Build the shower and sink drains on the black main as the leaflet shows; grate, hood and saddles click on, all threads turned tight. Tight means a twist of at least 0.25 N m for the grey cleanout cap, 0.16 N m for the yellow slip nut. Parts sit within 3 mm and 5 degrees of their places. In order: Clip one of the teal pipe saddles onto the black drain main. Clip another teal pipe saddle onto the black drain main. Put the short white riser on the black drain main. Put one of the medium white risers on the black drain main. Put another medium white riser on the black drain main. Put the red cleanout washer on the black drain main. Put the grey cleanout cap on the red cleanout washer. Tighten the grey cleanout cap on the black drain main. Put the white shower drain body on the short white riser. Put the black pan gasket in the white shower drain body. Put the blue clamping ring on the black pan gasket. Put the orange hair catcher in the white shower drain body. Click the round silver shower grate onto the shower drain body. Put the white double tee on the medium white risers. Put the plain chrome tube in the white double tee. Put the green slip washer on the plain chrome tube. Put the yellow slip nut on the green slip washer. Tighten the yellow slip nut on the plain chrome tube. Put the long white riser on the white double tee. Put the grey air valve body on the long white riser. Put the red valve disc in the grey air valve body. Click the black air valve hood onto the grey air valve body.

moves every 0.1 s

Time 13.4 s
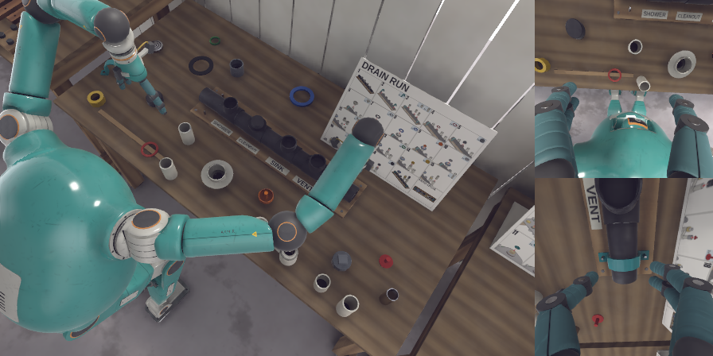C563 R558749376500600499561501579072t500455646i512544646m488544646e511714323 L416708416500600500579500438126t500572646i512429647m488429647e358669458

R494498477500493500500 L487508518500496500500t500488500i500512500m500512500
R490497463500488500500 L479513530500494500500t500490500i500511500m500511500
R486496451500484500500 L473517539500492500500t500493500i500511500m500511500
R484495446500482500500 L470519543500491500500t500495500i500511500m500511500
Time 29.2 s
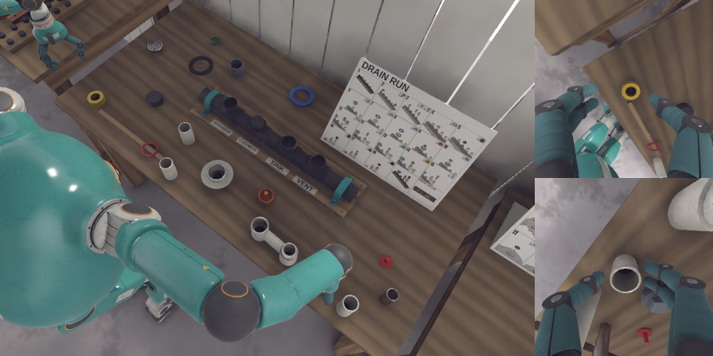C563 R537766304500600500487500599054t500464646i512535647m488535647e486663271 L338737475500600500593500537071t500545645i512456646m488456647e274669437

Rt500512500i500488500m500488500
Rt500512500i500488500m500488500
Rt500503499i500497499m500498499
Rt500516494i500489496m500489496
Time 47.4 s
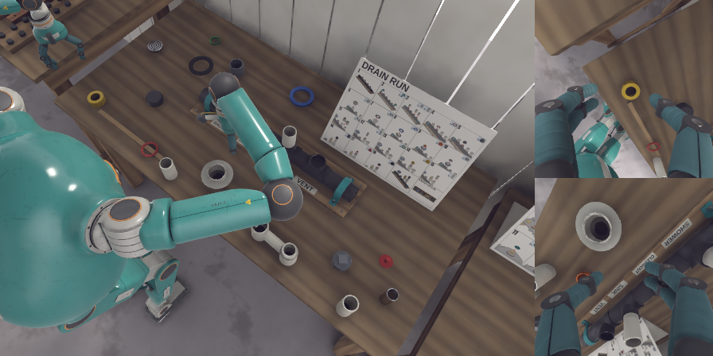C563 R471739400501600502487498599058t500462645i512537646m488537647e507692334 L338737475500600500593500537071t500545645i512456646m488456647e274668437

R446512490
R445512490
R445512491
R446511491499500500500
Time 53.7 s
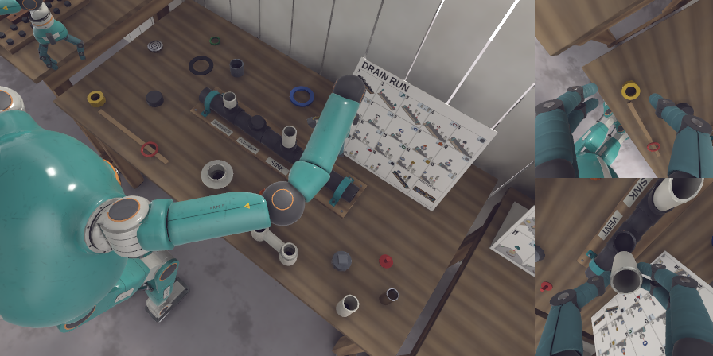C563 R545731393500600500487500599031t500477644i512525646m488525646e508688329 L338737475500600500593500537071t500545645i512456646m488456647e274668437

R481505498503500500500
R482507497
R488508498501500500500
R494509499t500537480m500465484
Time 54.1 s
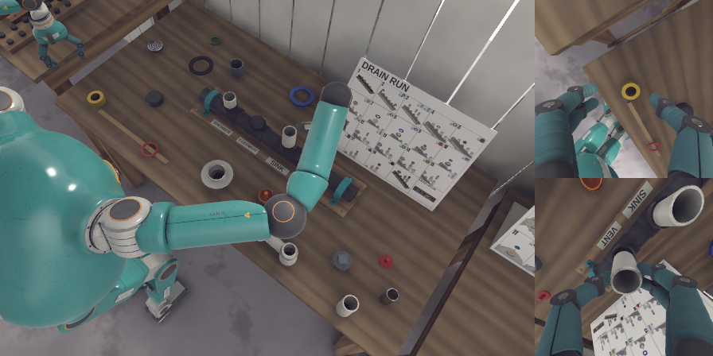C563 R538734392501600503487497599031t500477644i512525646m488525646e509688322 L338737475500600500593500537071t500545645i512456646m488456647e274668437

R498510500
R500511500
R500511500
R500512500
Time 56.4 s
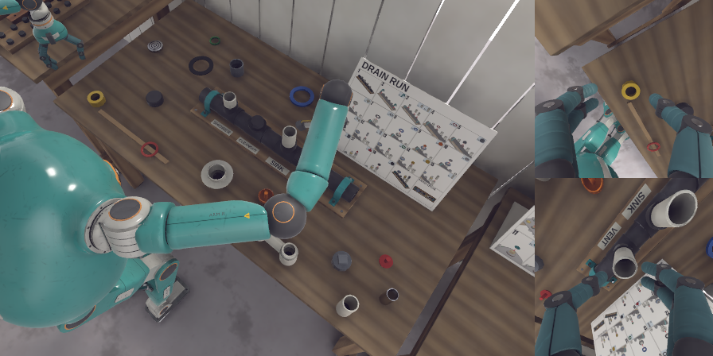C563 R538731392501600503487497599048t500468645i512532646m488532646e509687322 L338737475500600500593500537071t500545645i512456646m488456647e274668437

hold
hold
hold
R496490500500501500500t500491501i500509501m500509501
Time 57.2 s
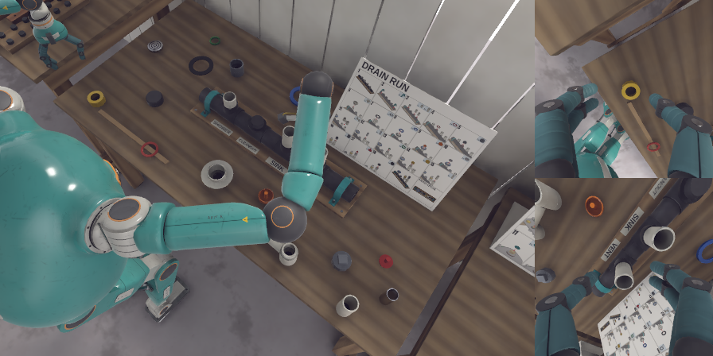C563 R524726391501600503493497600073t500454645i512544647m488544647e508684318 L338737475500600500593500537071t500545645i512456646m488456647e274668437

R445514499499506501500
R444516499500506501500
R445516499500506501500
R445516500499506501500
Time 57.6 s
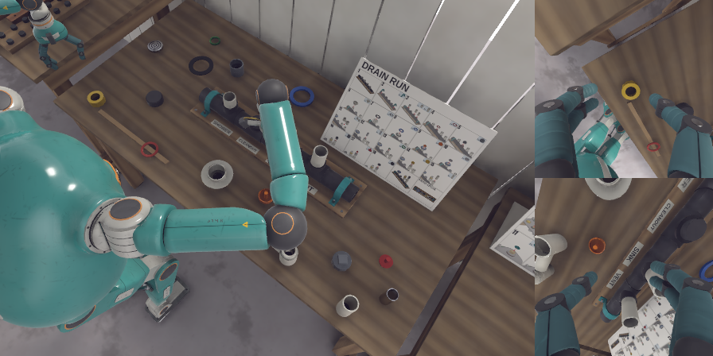C563 R500733390501600502503498600074t500454645i512545647m488545647e508685315 L338737475500600500593500537071t500545645i512456646m488456647e274668437

R445516502499506501500
R445517504500506501500
R446516506500506501500e500507523
R445516507500506501500
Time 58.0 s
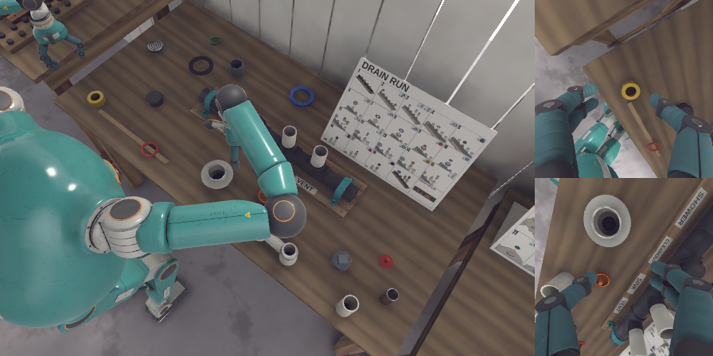C563 R479739392501600502510498599074t500454645i512545647m488545647e509689323 L338737475500600500593500537071t500545645i512456646m488456647e274668437

R445516509500506501500
R446516511499506501500
R446516512499506501500
R446516513500506500500
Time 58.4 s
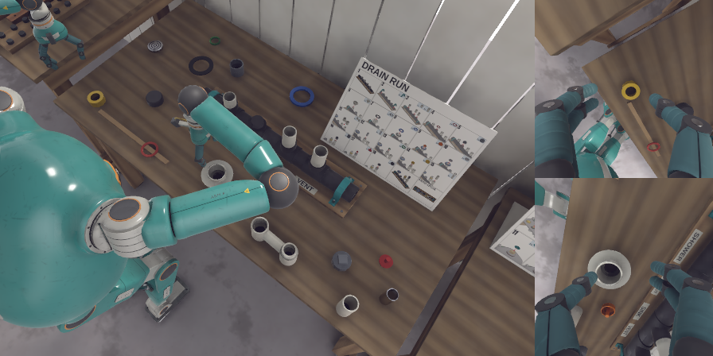C563 R452747397501600501520499598074t500454645i512545647m488545647e506695341 L338737475500600500593500537071t500545645i512456646m488456647e274668437

R447516514500506500500
R446515515500506501500
R447515516500506501500
R448516517500506501500e467511545
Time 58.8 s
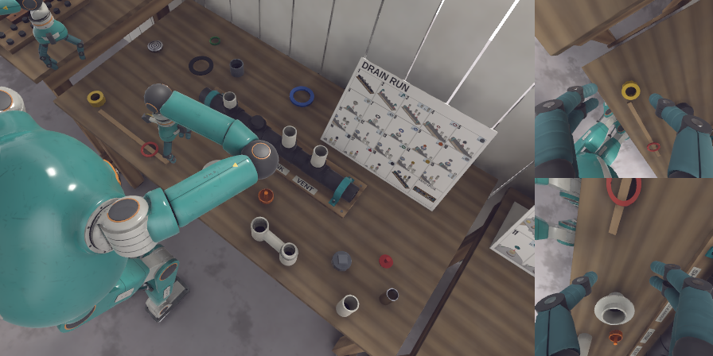C563 R432753403501600501527499596074t500454645i512545647m488545647e495702363 L338737475500600500593500537071t500545645i512456646m488456647e274668437

R448516518500506501500
R449515518500506501500
R451514516500506501500
R462511513500504500500
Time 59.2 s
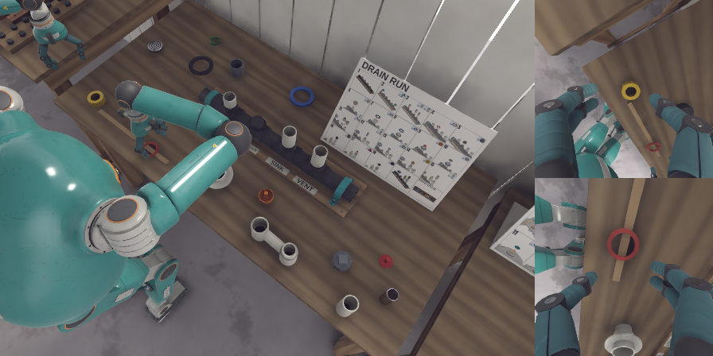C563 R407760411501600500537500593074t500454645i512545647m488545647e478706381 L338737475500600500593500537071t500545645i512456646m488456647e274668437

R473508509500503500500
R486504505
hold
hold
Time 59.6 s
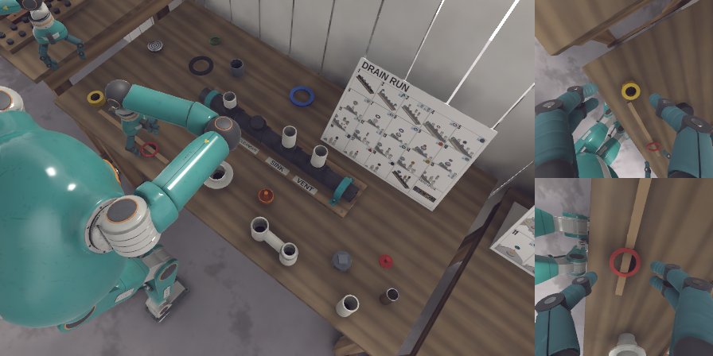C563 R402761413501600500539500592074t500454645i512545647m488545647e471708385 L338737475500600500593500537071t500545645i512456646m488456647e274668437

hold
hold
R499511501t500501500
R499523501t500505500i500497500m500497500
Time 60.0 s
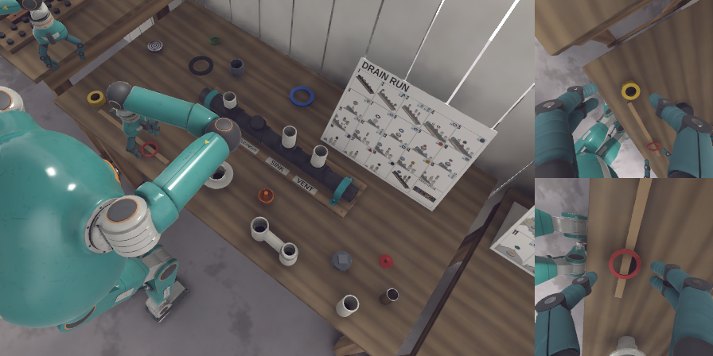C563 R402765413501600500538500592074t500454645i512545647m488545647e471709385 L338737475500600500593500537071t500545645i512456646m488456647e274668437

R500527501t500502500i500498500m500498500
R500524501t500505500i500496500m500496500
R500514500t500499500i500500499m500499500
Rt500499500i500501500m500501500
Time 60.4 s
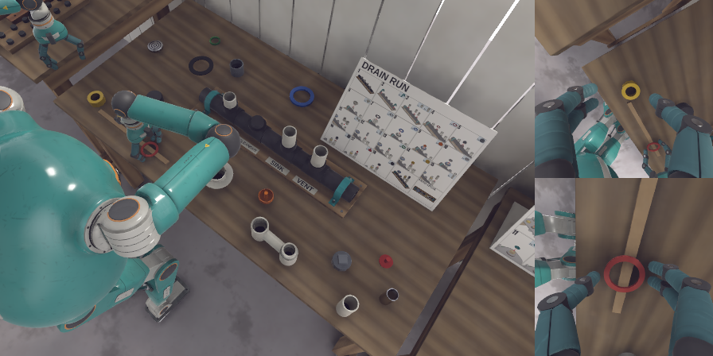C563 R402773413501600500538500592068t500457645i512542647m488542647e471714384 L338737475500600500593500537071t500545645i512456646m488456647e274668437

Ri500501500m500501500
R500500500
Rt500504500i500496500m500496500
Rt500505500i500495500m500495500
Rt500505500i500495500m500495500
Rt500505500i500495500m500495500
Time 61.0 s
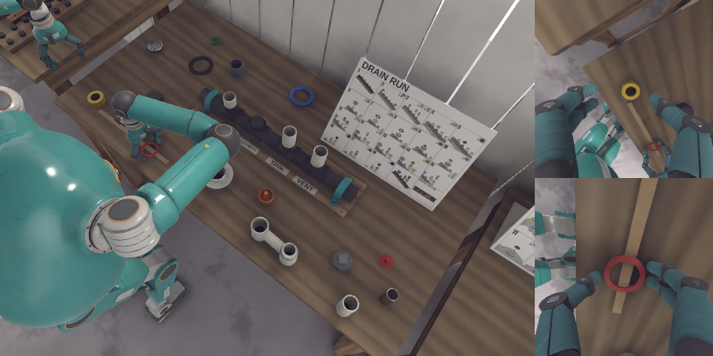C563 R402773413500600500538500592061t500461645i512539647m488538647e471715384 L338737475500600500593500537071t500545645i512456646m488456647e274668437

Rt500505500i500495500m500495500
Rt500501500i500499500m500499500
Rt500502500i500498500m500498500
hold
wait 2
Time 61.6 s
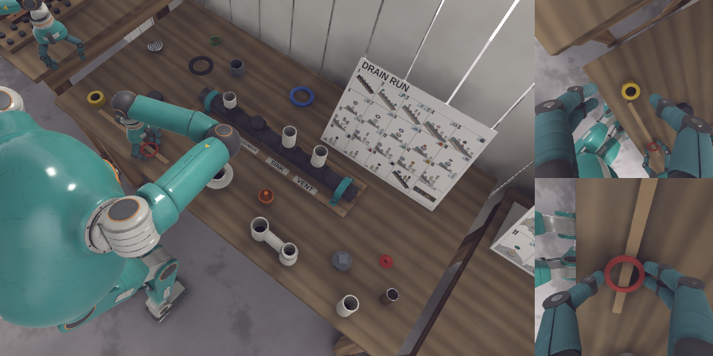C563 R402773413500600500538500592053t500465646i512535647m488535647e471714384 L338737475500600500593500537071t500545645i512456646m488456647e274668437

R500488500
R502475500500501500500t500502500i500499500
R515467501500502500500e513478497
R531466502500503500500m500498500
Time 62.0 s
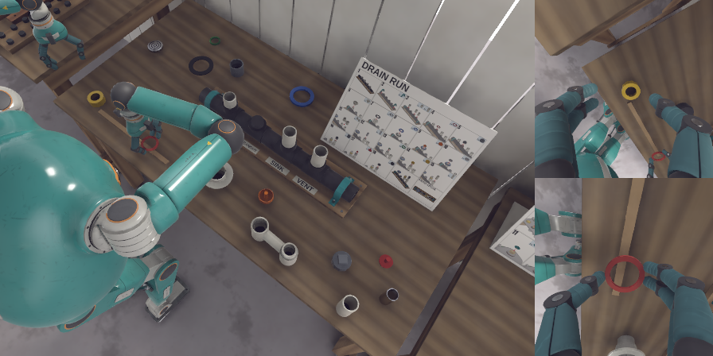C563 R406762413500600500540500592052t500466646i512534647m488535647e474709384 L338737475500600500593500537071t500545645i512456646m488456647e274668437

R545472504500504500500i500498500
R554481504500504500500
R558486504500504500500
R559486505500504500500t500502500
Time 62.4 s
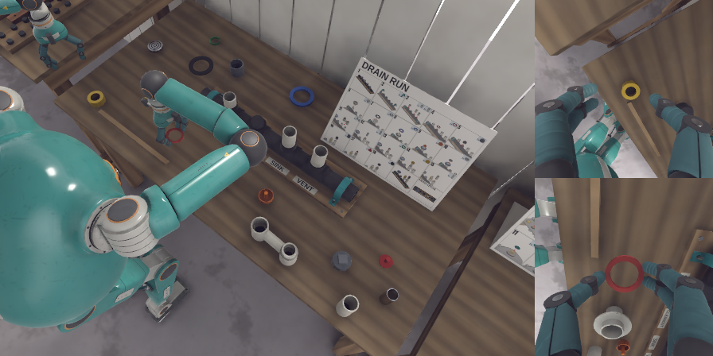C563 R427754415500600500545499589051t500466646i512533647m488533647e488703372 L338737475500600500593500537071t500545645i512456646m488456647e274668437

R558486505500504500500
R557486504500504500500m500498500
R558486504500504499500t500501500
R557486504500504499500
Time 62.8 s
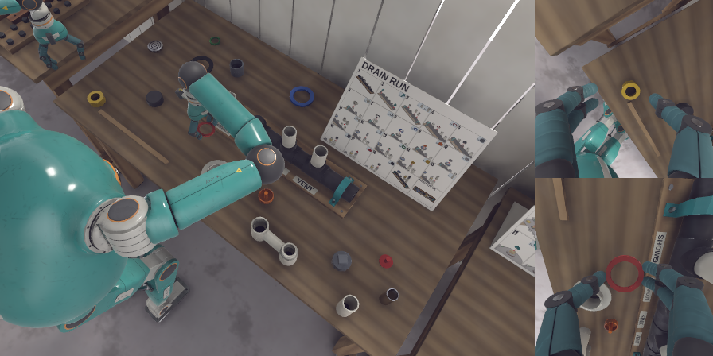C563 R455747417500600500551499586049t500467646i512533647m488533647e498698358 L338737475500600500593500537071t500545645i512456646m488456647e274668437

R557486505500504500500e512486478
R558485505500504500500
R558485505500504500500
R557487504500504499500i500499500
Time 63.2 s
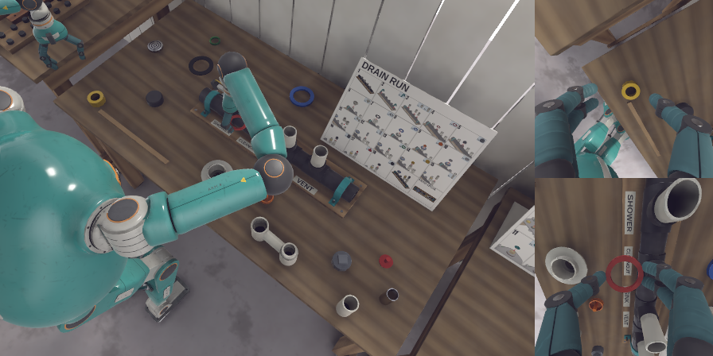C563 R480741419499600500556500583049t500467646i512533647m488533647e503693349 L338737475500600500593500537071t500545645i512456646m488456647e274668437

R557492504500504499500
R554499504500504499500
R539510503500503500500
R520518502500502500500
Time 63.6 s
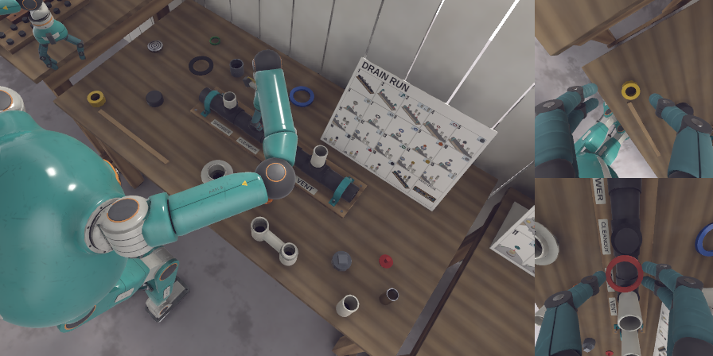C563 R499742421499600500560501580049t500467646i512533647m488532647e504693346 L338737475500600500593500537071t500545645i512456646m488456647e274668437

R507514501t500502500
hold
hold
hold
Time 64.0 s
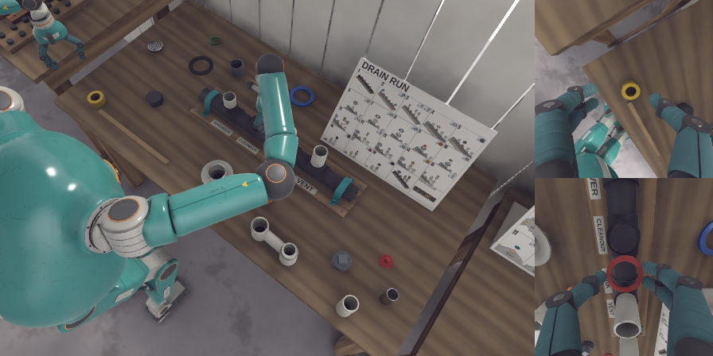C563 R500745421500600500561500579048t500467646i512533647m488532647e504694346 L338737475500600500593500537071t500545645i512456646m488456647e274668437

R491502507501500499500
R482503514
R479504516501500500500
R482505514501500500500e495500511
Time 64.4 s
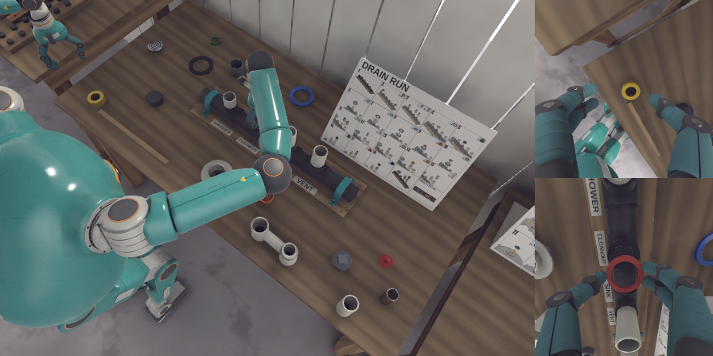C563 R493746426501600501561499579048t500468646i512533647m488532647e502696350 L338737475500600500593500537071t500545645i512456646m488456647e274668437

R488507509501500500500
R494508504
R498511501
R500512501
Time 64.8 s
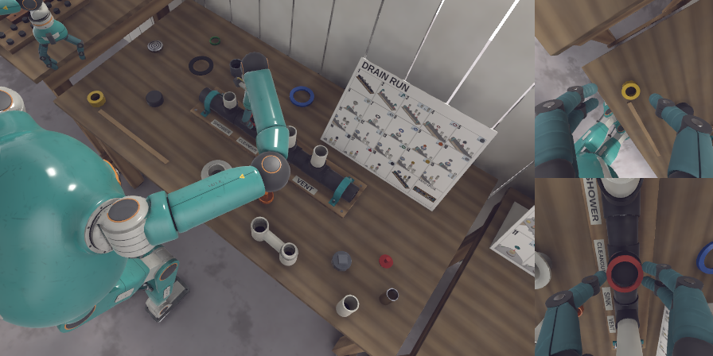C563 R491750428501600502561498579048t500468646i512533647m488532647e501697353 L338737475500600500593500537071t500545645i512456646m488456647e274668437

R501512500
R500512500
R500509500
R500503500t500497500i500501500m500501500
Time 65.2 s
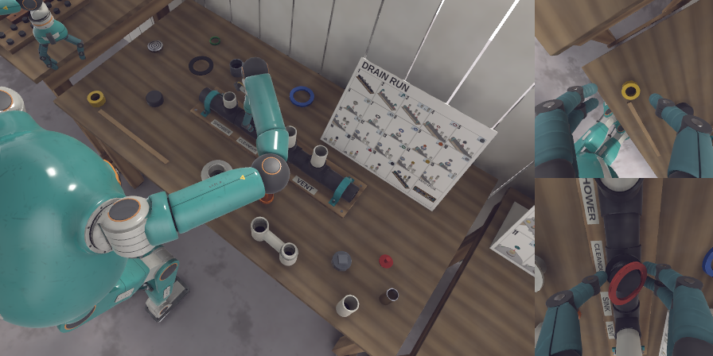C563 R491754428500600502561498579047t500468646i512532647m488532647e501699353 L338737475500600500593500537071t500545645i512456646m488456647e274668437

hold
hold
hold
hold
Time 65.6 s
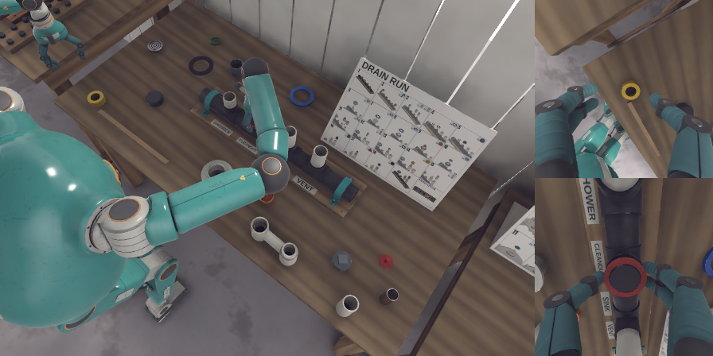C563 R491754428501600502561498579051t500465646i512533647m488533647e501699352 L338737475500600500593500537071t500545645i512456646m488456647e274668437

Rt500494500i500507500m500507500
R500499500
R500498500
R500496500
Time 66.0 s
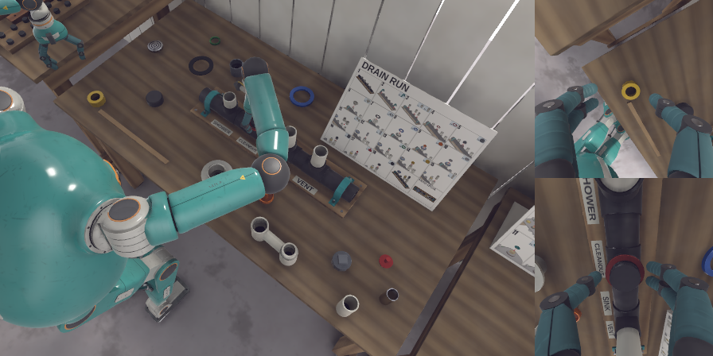C563 R491754428501600502561498579063t500460646i512539647m488539647e501699352 L338737475500600500593500537071t500545645i512456646m488456647e274668437

R500489500
R500480500
R500476500
R500477500
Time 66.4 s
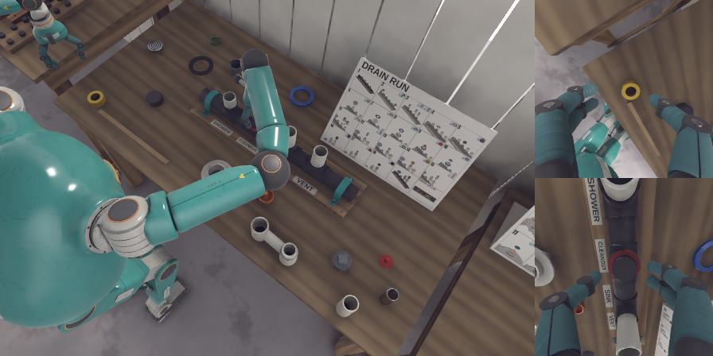C563 R491745428501600502561498579063t500460646i512540647m488540647e501696353 L338737475500600500593500537071t500545645i512456646m488456647e274668437

R500486500
R500495500
hold
hold
R494500490t500496500i500504500m500504500
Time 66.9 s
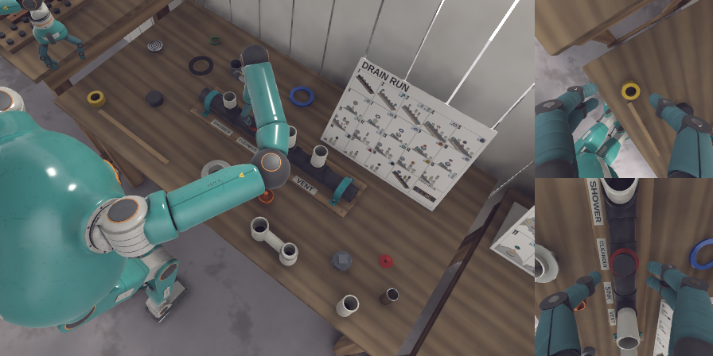C563 R491743428501600502561498579063t500460646i512540647m488540647e501694353 L338737475500600500593500537071t500545645i512456646m488456647e274668437

R489501478t500495500
R488502462e513498467
R489503451e515496455
R497503445
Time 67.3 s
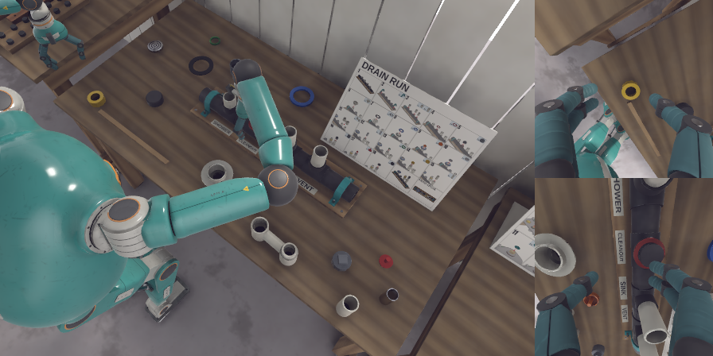C563 R486744413501600502561497579071t500455646i512543647m488543647e506693340 L338737475500600500593500537071t500545645i512456646m488456647e274668437

R506503443
R516503444
R523503446
R528503449499500500500
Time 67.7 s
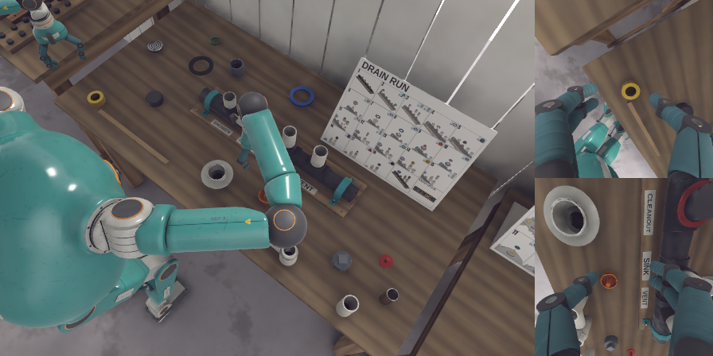C563 R492745389500600503561498579072t500455646i512543647m488543647e509690314 L338737475500600500593500537071t500545645i512456646m488456647e274668437

R533503451
R536503454
R538503456499500500500
R540503457
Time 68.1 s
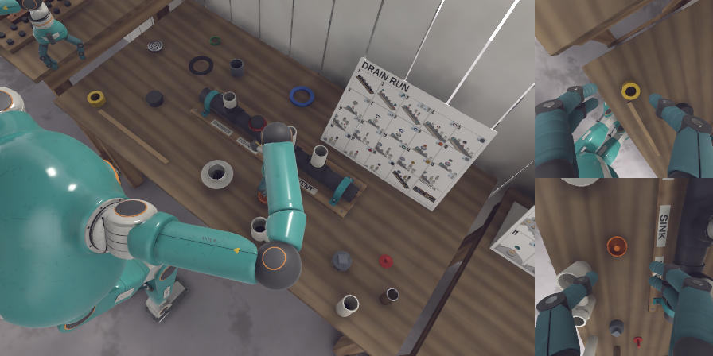C563 R507746369500600502561498579072t500455646i512543647m488543647e504681293 L338737475500600500593500537071t500545645i512456646m488456647e274668437

R541503458
R541503459
R542503458
R542503458
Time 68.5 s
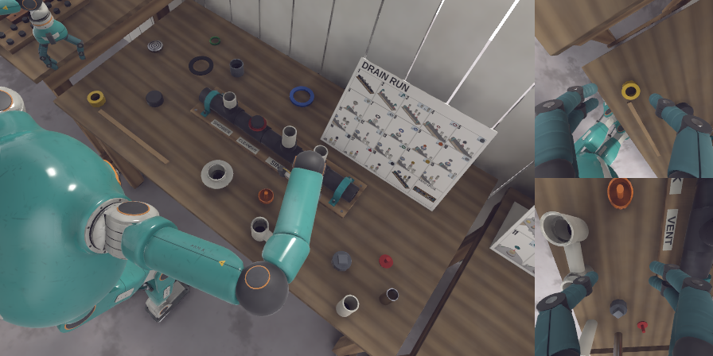C563 R525748350500600501561499579072t500455646i512543647m488543647e497673282 L338737475500600500593500537071t500545645i512456646m488456647e274668437

R541504458499499499500
R541503459
R540504459
R539510460
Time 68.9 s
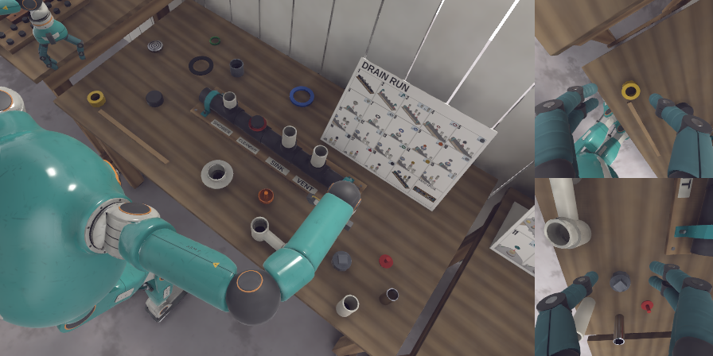C563 R543749332500600501561499580072t500455646i512543647m488544647e494670278 L338737475500600500593500537071t500545645i512456646m488456647e274668437

R535516465
R524522476499500500500
R513522488
R505514496
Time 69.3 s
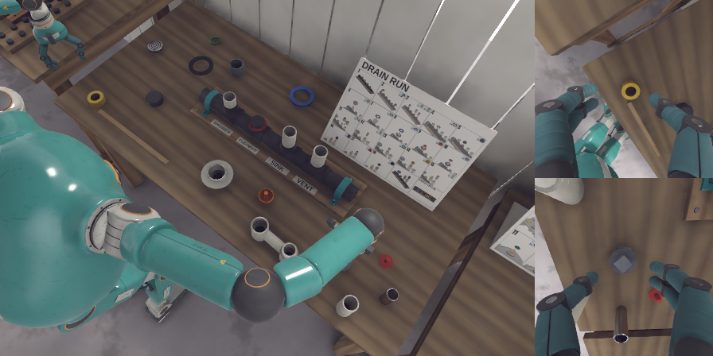C563 R553757321500600500561500580072t500455646i512543647m488544647e496674280 L338737475500600500593500537071t500545645i512456646m488456647e274668437

hold
hold
hold
R496508501t500503500i500498500m500498500
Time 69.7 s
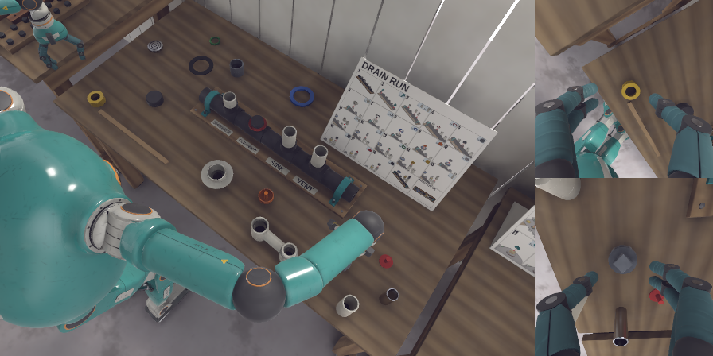C563 R554759321500600500561500580072t500455646i512543647m488544647e496674280 L338737475500600500593500537071t500545645i512456646m488456647e274668437

R494516502t500512499i500491499m500491499
R495521501t500505500i500496500m500496500
R498522501t500498500i500501500m500501500
R499522500i500504500
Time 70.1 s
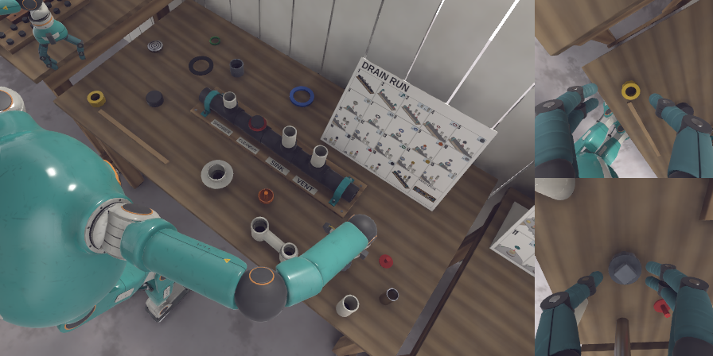C563 R552766321500600500561500580060t500462645i512538647m488538647e497676281 L338737475500600500593500537071t500545645i512456646m488456647e274668437

R500518500
R500511500
hold
hold
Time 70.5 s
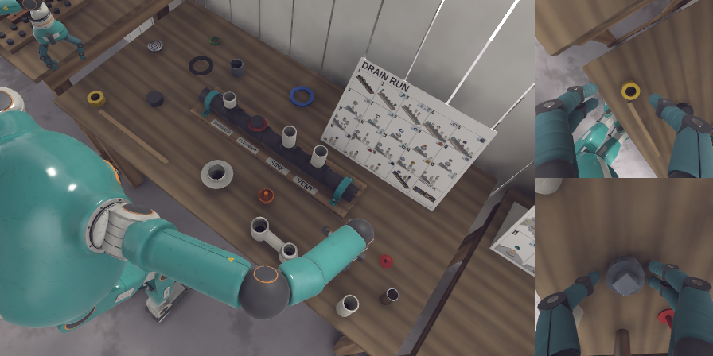C563 R552772321500600500561500580067t500457646i512542646m488541647e498679281 L338737475500600500593500537071t500545645i512456646m488456647e274668437

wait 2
R501500500t500504500i500496500m500496500
R501501501t500512500i500488500m500488500
Rt500512500i500488500m500488500
Rt500508500i500493500m500493500
